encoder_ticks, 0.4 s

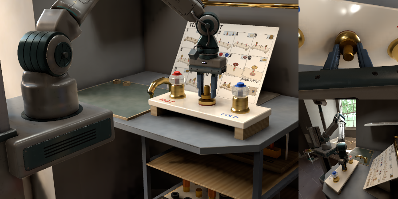R joints -14 48 -48 104 47 51 111, 533 -174 94, -1 1 -100, -21 98 1, 32. Torso joints 568. Base. Camera -557 -961 496, 69 66 -30, 68 -73 -4
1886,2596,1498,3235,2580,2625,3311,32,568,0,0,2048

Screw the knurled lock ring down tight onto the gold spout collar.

1915,2574,1541,3236,2540,2594,3140,46,568,0,0,2048
